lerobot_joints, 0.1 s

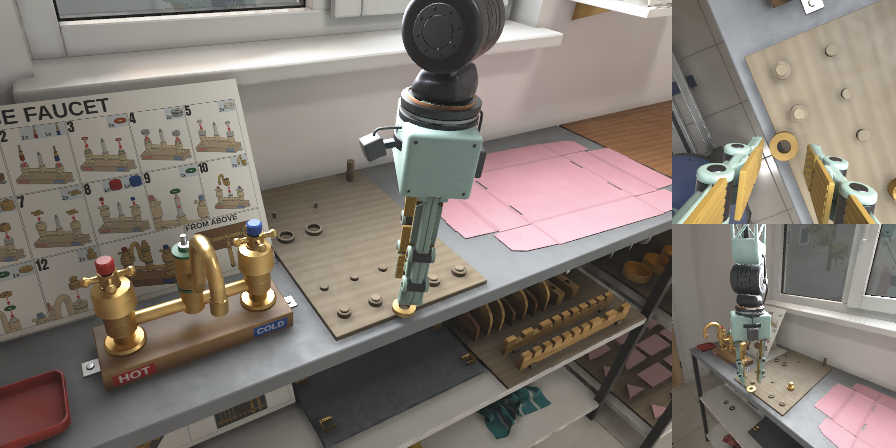R joints -27 48 133 -2 -1 -31, 520 246 853, 0 0 -100, 87 -50 0, 44. Torso joints 231. Camera 109 617 1303, 71 -42 -56, -48 -87 5
{"j1.pos": -26.7, "j2.pos": 47.8, "j3.pos": 133.2, "j4.pos": -2.4, "j5.pos": -1.1, "j6.pos": -30.9, "grip.pos": 25, "t1.pos": 231.0}

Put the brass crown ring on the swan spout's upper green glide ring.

{"j1.pos": -26.6, "j2.pos": 49.2, "j3.pos": 133.0, "j4.pos": -2.9, "j5.pos": -2.4, "j6.pos": -30.4, "grip.pos": 25, "t1.pos": 230.8}
